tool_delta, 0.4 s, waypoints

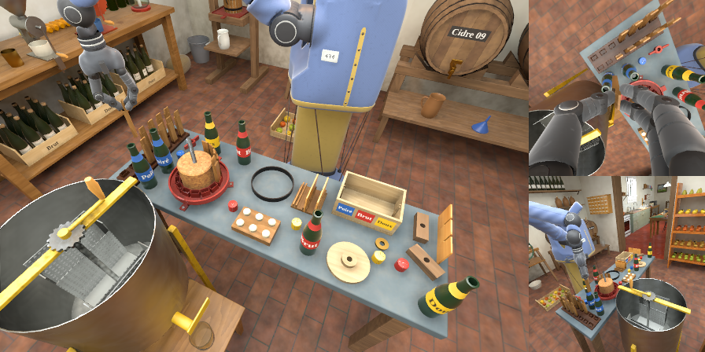R -453 470 724, 1 100 1, 87 -1 49, 3, tips 0 -13 176, 15 13 178, -15 13 178. Base. Camera 824, 1 75 66, 100 -1 0

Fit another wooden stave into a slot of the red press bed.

R416568450500501421497t500506498i500494498m500494498 B500500500
